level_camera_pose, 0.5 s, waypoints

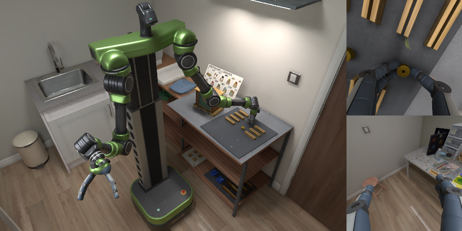R -341 873 574, 3 50 -86, -100 0 -3, 126, tips 0 -75 146, 12 74 147, -12 74 147. L 593 1305 1520, 0 100 0, 62 0 79, 22, tips 0 20 146, 12 -19 147, -12 -19 147. Base. Camera 1331, -2 63 78, 100 4 0
R415718393503550414400500497126t500500500i500500500m500500500 L648826630500600500562500579022t500500500i500500500m500500500 B500500500

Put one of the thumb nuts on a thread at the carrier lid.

L648826630501600499561500579002t500482492i500514495m500515495
